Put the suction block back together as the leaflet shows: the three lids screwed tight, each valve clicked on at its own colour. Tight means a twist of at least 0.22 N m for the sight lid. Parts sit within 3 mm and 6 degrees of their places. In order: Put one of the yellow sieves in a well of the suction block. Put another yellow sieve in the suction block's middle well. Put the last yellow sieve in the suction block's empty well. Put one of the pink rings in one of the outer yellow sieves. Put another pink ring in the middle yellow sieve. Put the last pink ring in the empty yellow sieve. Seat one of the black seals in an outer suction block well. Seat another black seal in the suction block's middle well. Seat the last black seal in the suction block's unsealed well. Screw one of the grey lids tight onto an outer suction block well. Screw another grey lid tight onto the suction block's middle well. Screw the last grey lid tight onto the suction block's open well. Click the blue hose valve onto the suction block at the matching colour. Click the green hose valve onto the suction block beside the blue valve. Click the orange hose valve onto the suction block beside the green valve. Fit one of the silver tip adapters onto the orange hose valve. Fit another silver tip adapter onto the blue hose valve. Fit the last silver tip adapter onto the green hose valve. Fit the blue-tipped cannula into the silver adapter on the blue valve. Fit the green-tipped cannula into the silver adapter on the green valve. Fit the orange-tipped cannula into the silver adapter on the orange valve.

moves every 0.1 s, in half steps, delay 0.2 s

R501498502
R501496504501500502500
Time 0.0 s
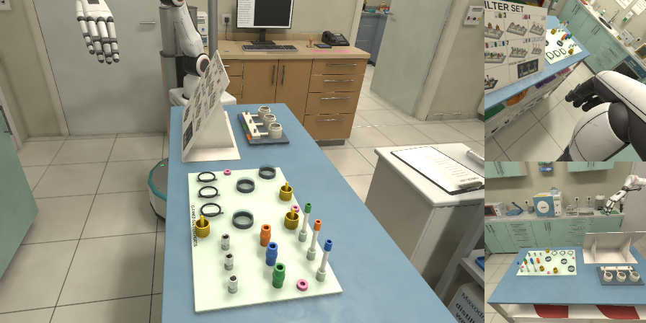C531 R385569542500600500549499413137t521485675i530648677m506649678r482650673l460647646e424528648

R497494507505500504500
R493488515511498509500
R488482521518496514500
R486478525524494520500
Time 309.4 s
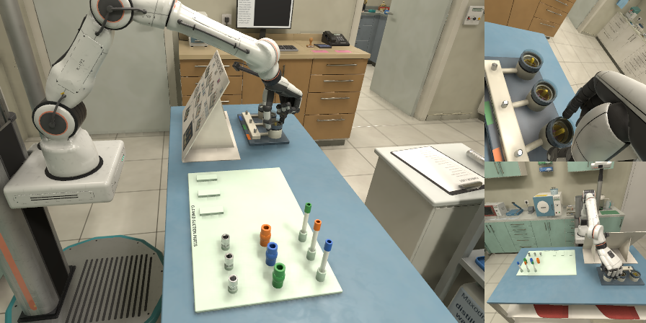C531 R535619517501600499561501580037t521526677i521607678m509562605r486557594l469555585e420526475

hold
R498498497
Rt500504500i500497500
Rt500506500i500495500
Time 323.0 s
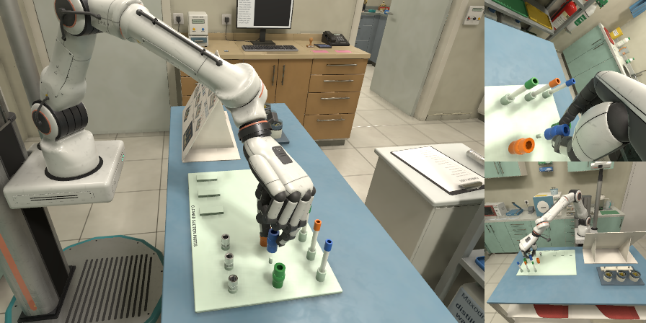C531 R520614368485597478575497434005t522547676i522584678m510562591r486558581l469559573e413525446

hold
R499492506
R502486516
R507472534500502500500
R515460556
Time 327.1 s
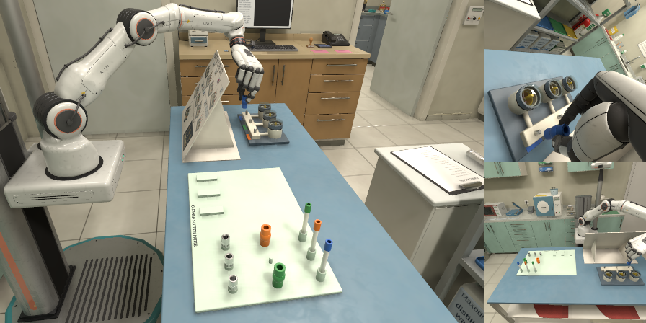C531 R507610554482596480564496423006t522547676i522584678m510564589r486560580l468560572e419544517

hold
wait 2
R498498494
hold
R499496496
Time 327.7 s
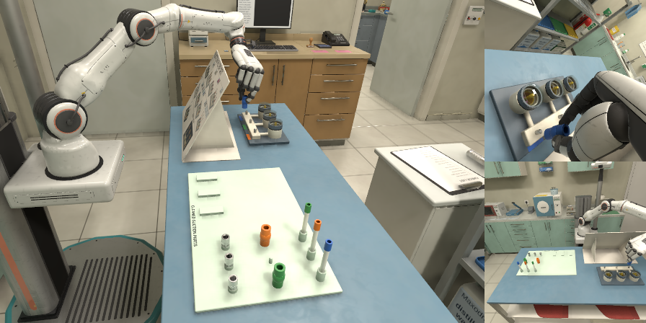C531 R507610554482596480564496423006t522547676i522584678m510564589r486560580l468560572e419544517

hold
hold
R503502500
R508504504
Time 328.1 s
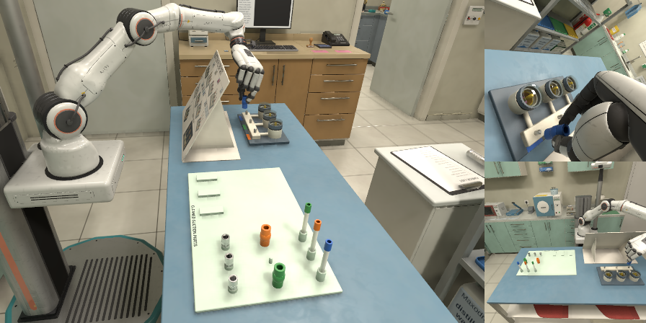C531 R507610554482596481564497423006t522547676i522584678m510564589r486560580l468560572e419543517

R511506505
R508506504
R504506502
R502506499500500500500
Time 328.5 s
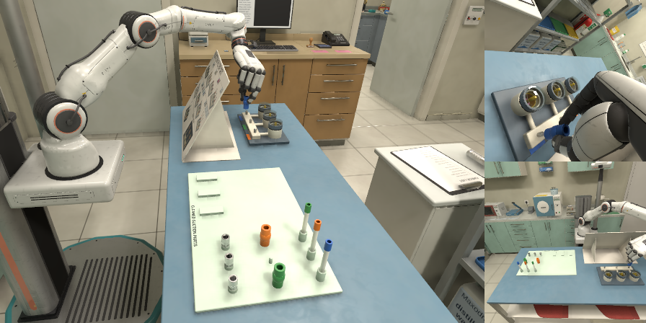C531 R509611555482596480564496423006t522547676i522584678m510564589r486560580l468560572e421546518

R499510498
R499512498
hold
R498500497
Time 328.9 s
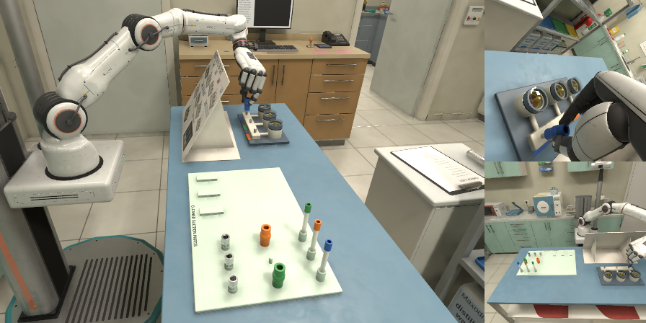C531 R510614555482596480564496423006t522547676i522584678m510564589r486560580l468560572e422548519

hold
hold
R499502498t501514496i502486495r500501499
R499506498t502515496i503485495
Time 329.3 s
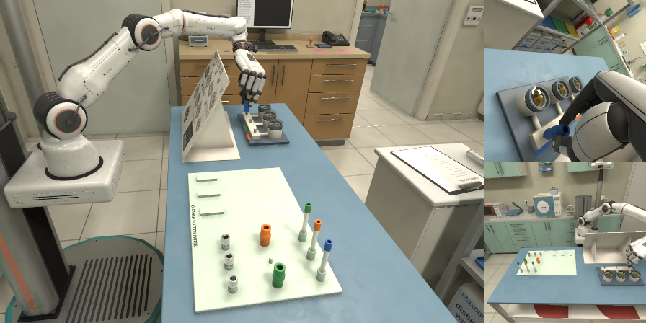C531 R509615555482596480564496423006t522547676i522584678m510564589r486560580l468560572e422548519

R498512497
R498516497
R498518497
R499520498
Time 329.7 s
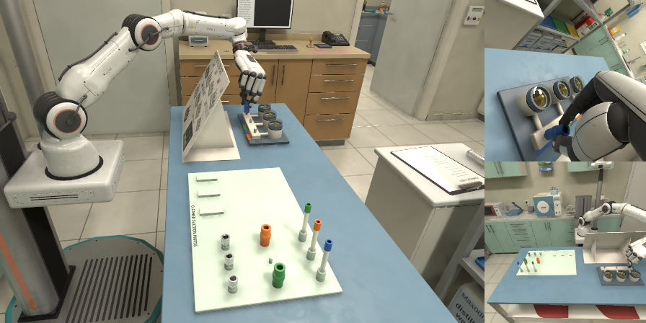C531 R510616556482596480564496423005t521547676i523584678m510564589r486561579l469560572e422548519

R498522497
R496524498
hold
hold
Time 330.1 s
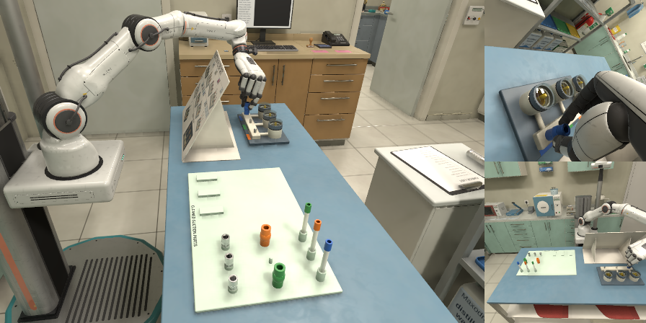C531 R510618556482596480564496423005t520547676i523584678m510564589r486561579l469560572e422548519

R498506497
R498498497t503512497i502486496
R499496498t502511497i501488496
R499494498
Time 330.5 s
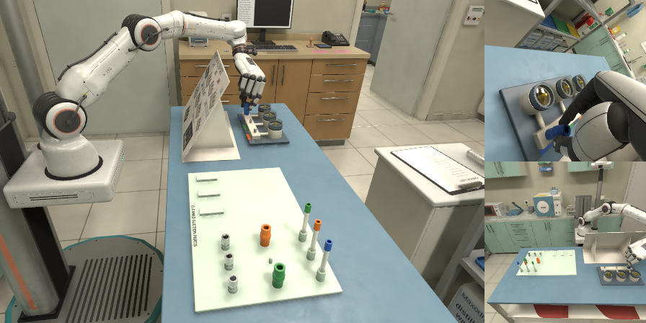C531 R509618556482596480564496423005t520548676i523584678m510564589r486561579l469560572e422548519

Rt502510497i501489497
hold
Ri502490497
hold
Rt501507498i501492498
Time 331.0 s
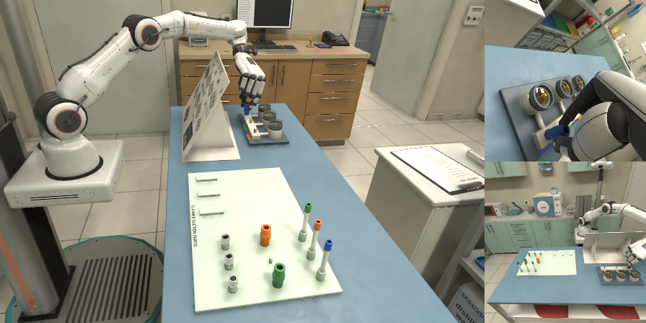C531 R510618556482596480564496423006t520547676i523584678m510564588r486561579l469560572e422548519

Rt500502499i500497499
Rt500499500i499500500
Rt500499500i500501500
Rt500498500i500502500
Rt500498500i500502500
Rt500495500i499507500m500499502r500499502l500499502
Rt501495500m500500503l501496504
Rm499500508r500497509l502495506
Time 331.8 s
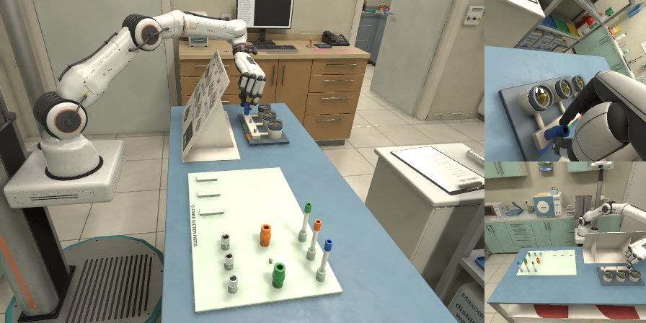C531 R510618556482596480564496423010t520544676i522587678m510564588r486561579l469560572e422548519

Rm499497509r500498506l501499505
R498496497m499499511r500496506l501500504
R498486497r500498505l500500502
R498468497m500502505l500500502
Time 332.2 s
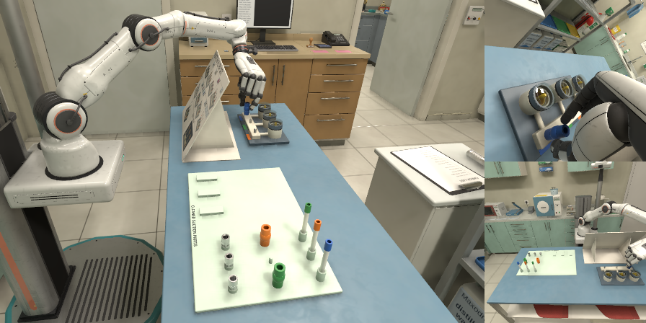C531 R510618556482596480564496423018t521539676i521594679m509562596r486558586l470555578e422548519

R499442496m500500503r500500503l500500502
R501424487m500500503r500501502l501500502
R501442450r500501502l501500502
R504472410r500501502l501500503
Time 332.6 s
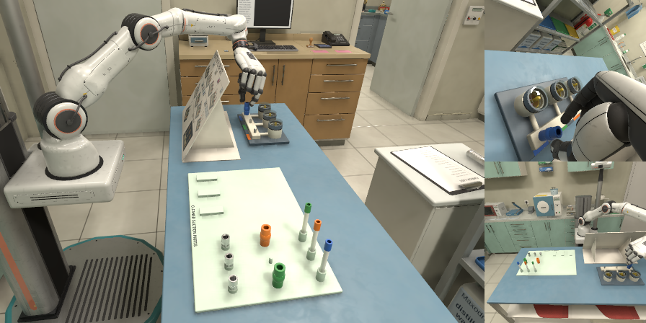C531 R510611555482596480564496423018t521539676i521594679m509562603r486556591l469556581e421547518

R508490388
R507494387500502500500
R505496388
R507498389
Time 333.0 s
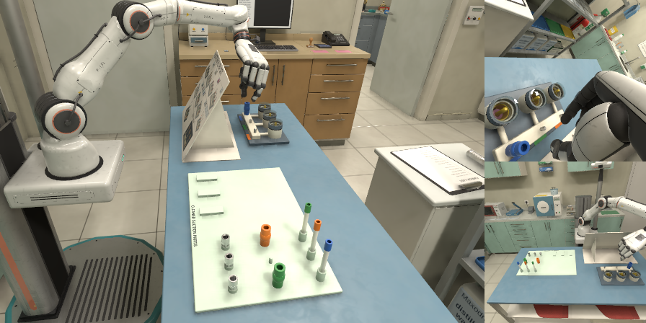C531 R511603540482596481564497423018t521539676i522594679m509562605r486557594l470556584e418536508

R507498389
R507498387
R507496389
R507498387
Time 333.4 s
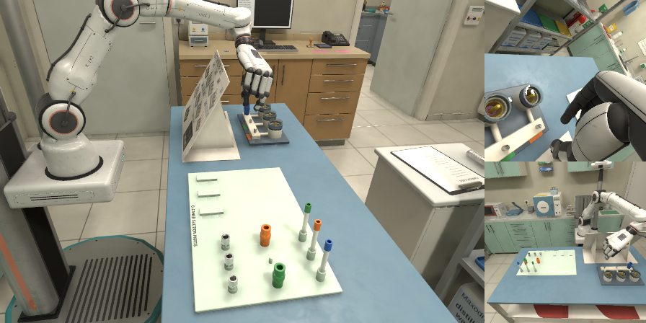C531 R512603516482596481564497423018t521539676i522594679m509562605r486557594l470556584e413526496

R506498385
R507498389
R508496388
R506498392
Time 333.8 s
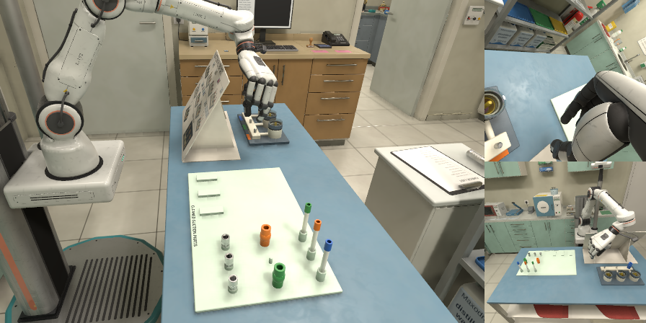C531 R513603492481596481564497423018t521539676i522594679m509562605r486557594l470556584e408521485

R505498388
R505496388
R507496387
R508498391
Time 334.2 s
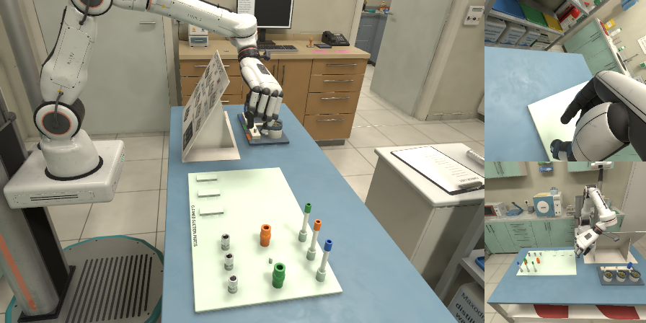C531 R515603468482596481564497423018t521539676i522594679m509562605r486557594l470556584e405518477

R507500389
R505498390
R507496389
R507496389499502498500
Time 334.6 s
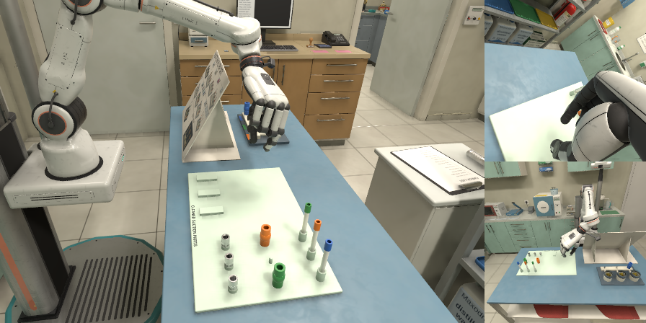C531 R517603444481596481564497423018t521539676i522594679m509562605r486557594l470556584e404517471

R508498391
R507498387
R506498392
R506500392
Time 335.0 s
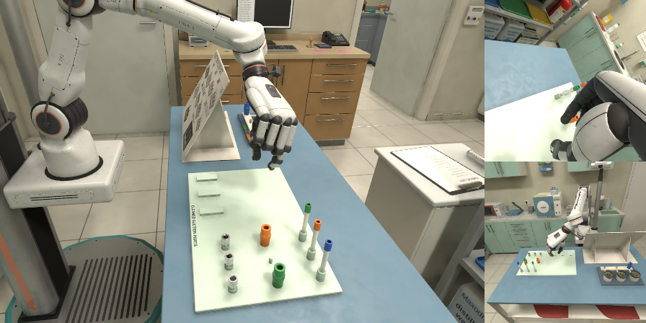C531 R518603420481596482563498422018t521539676i522594679m509562605r486557594l470556584e405518464

R507504389
R508508388
R508514391
R506522392
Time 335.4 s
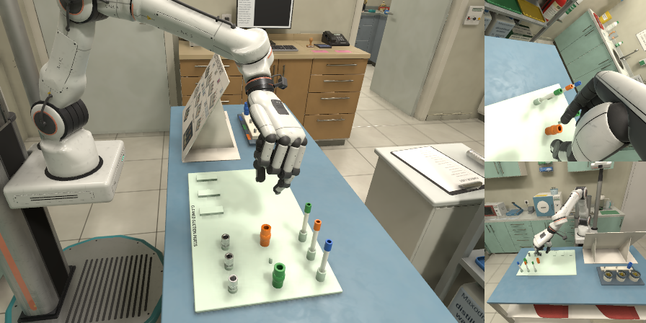C531 R519604396481596482563498422018t521539676i522594679m509562605r486557594l470556584e409520457

R505528398
R506534399
R507538407
R505538422
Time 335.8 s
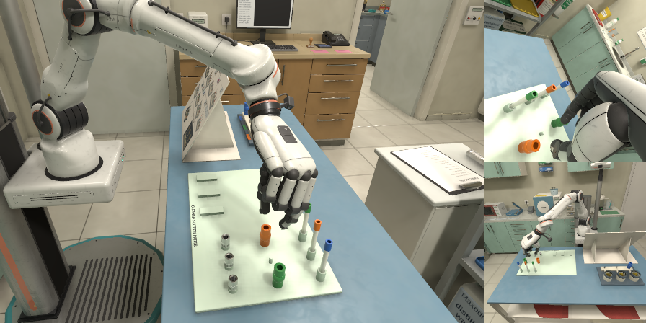C531 R521608373481596482563498422018t521539676i522594679m509562605r486557594l470556584e415526448

R503530446
R501518467
R502506486
R500500497
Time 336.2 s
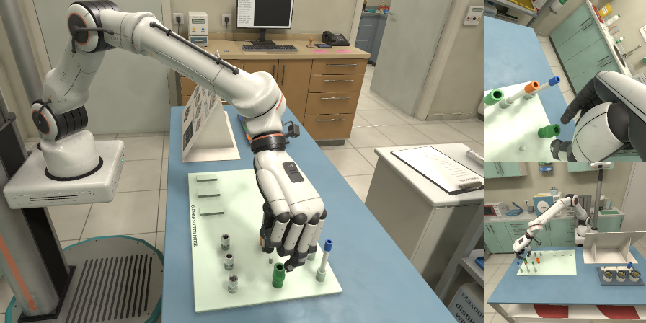C531 R522616356481596482563498422018t521539676i522594679m509562605r486557594l470556584e421532439

hold
hold
hold
hold
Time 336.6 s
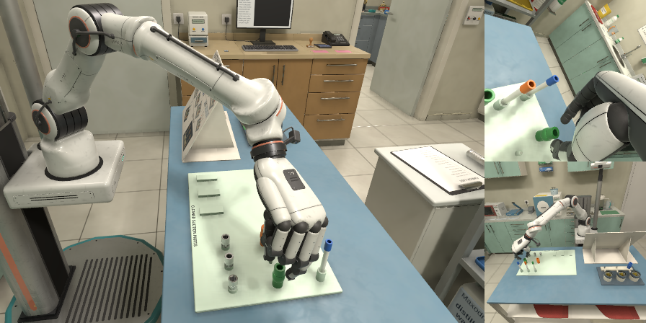C531 R522618354482596481563497422018t521539676i522594679m509562605r486557594l470556584e421533438

R498496504
R496496505
hold
hold
hold
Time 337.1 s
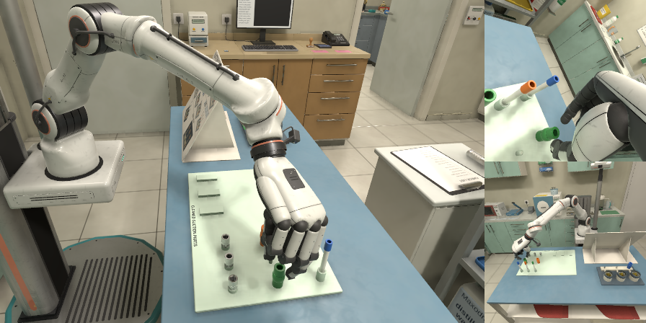C531 R522617354482596481563496422018t521539676i522594679m509562605r486557594l470556584e421533439

R500506503
R500514503
R498522504
R498522504
R500518503
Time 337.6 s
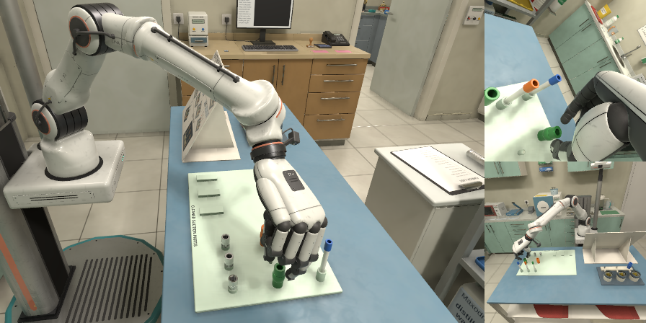C531 R522619354482596481563496422018t521539676i522594679m509562605r486557594l470556584e422533439

R498512501
R498506501
hold
hold
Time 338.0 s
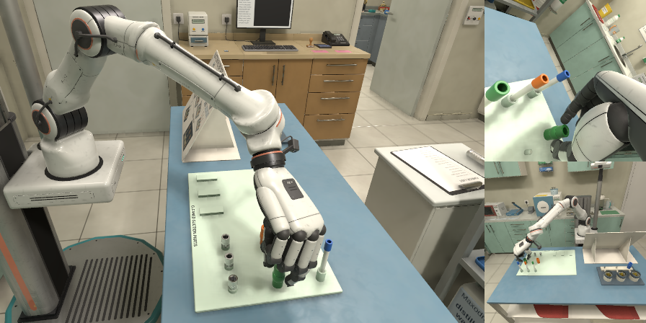C531 R523624355482596481563496422018t521539676i522594679m509562605r486557594l470556584e423534438

hold
Rt500504500i500493499
hold
Ri500494500
Rt500503500i500496500
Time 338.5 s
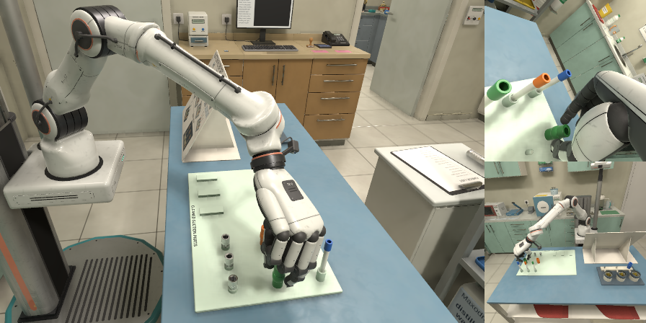C531 R523624355482596481563496422014t521541676i522591678m509562605r486557594l470556584e423534438

Rt500503500i500496500
Ri501494500
Rt500499500i500499500
Rt501504499i501495498m500500499r500500499
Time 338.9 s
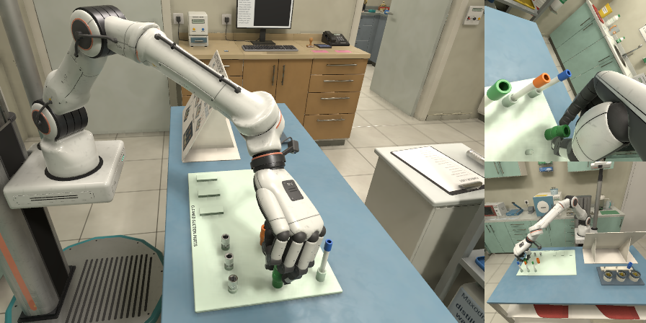C531 R523624355482596481563496422008t521544676i522586678m509562605r486557594l470556584e423534438

Rt501510497i501491496m500500495r500500496l500500496
Rt502514496i502488496l501500496
Rm500500495r500500496
Rm500500496r499500496l501501496
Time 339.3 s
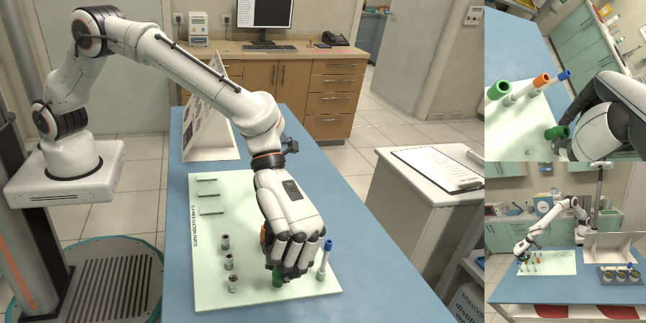C531 R523624355482596481563496422007t521545676i522583677m509562603r486557591l470556582e423534438

R496492501m500500496r499500496
R496484501m500500496r500501496l500501497
R497470502m500500496r500501496l500501497
R498456501m500500496r500501496l500501497
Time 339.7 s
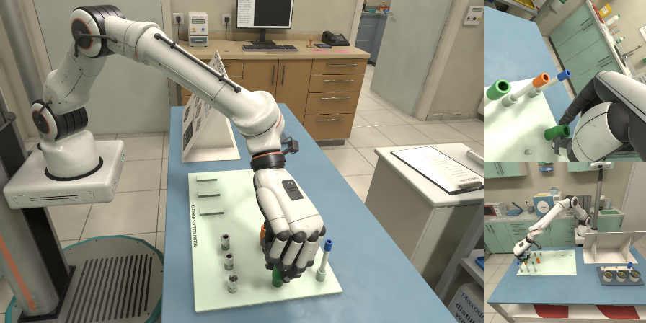C531 R522623354482596481563496422006t521545676i523583678m509562598r486557586l470557578e422534438

R498454501m500500496r500501496l500501497
R498464501m500500496l500501497
R497478502m500501496r499502498l500501498
hold
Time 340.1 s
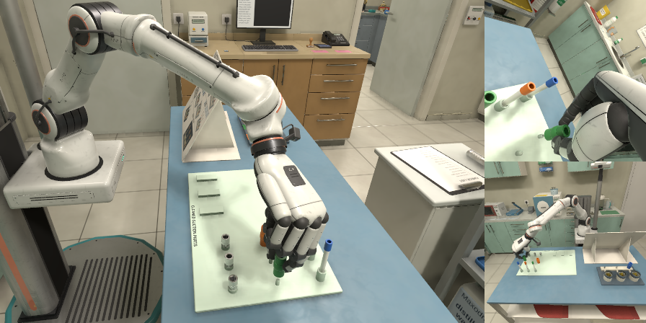C531 R523615355482596481563496422006t521545676i523583678m509563593r486558582l469558574e421533439

R498496501
Rr500502499
hold
R497494507
R497488520
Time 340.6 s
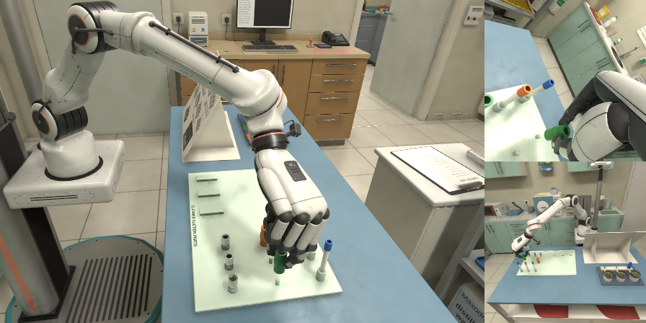C531 R523614355482596481563496422007t521546676i523583678m509564590r486560580l469559573e421533439

R495478541
R491470563
R489464584
R491464597
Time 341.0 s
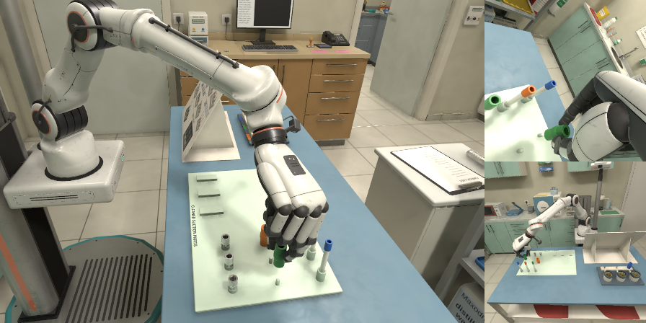C531 R522612359482596481563496422007t521546676i523583678m509564590r486561580l469559572e419531441

R490468606
R488474610
R489484611
R491490610
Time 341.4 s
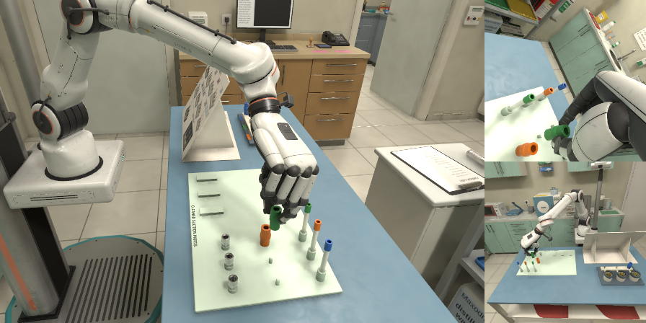C531 R521605378483596480563495423007t521546676i523583678m509564589r486561580l469559572e413523451

R490496609
R489498611
R489500611
R489498611
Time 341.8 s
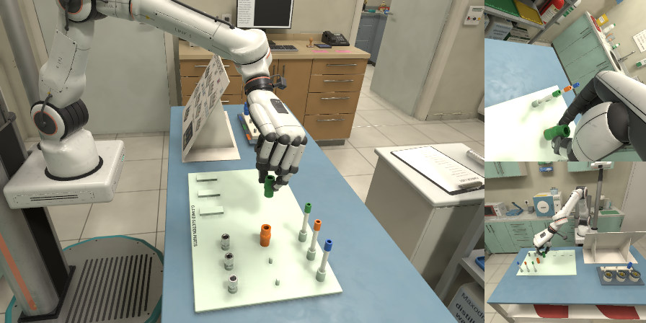C531 R519603402483596480563495423007t521546676i523583678m509564589r486561580l469559572e407519460

R489498611
R489498611
R490500609
R489500611501500502500
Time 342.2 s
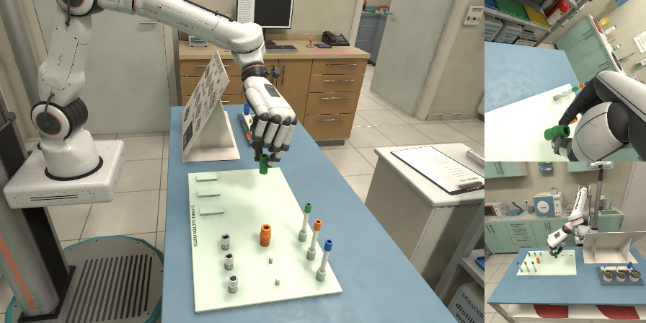C531 R518603426483596480563495423007t521546676i523583678m509564589r486561580l469559572e404517466

R489500611
R489500611
R491500610
R491502610
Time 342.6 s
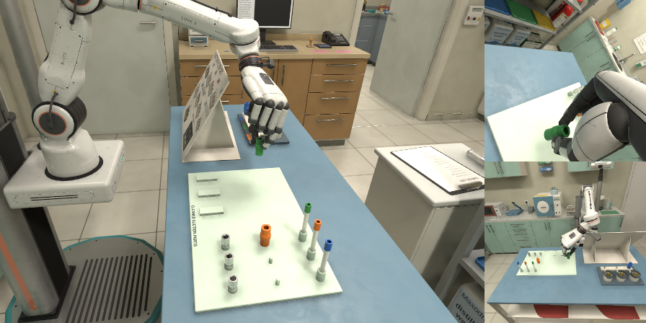C531 R516603450483596479563495423007t521546676i523583678m509564589r486561580l469559572e403517473

R491504610
R491508610
R490508606501498502500
R488510610
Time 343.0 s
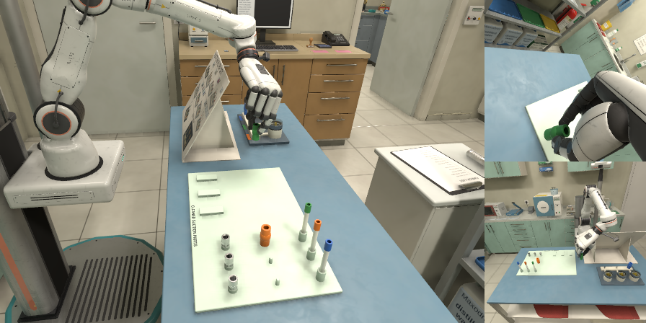C531 R514604474482596479563495423007t521546676i523583678m509564589r486561580l469559572e405518479

R489510611
R490512606
R491514607
R490514609
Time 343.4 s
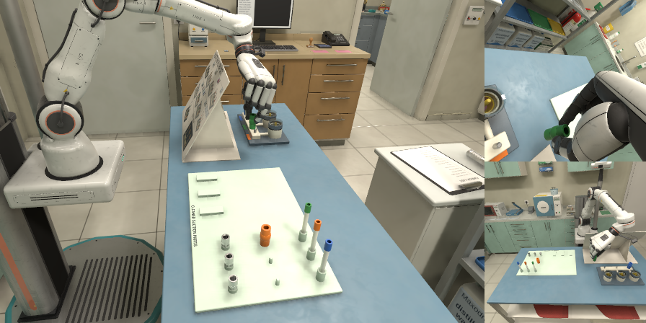C531 R513606497482596479564495423007t521546676i523583678m509564589r486561580l469559572e409522488

R489514601
R491514593
R492512575
R495506548
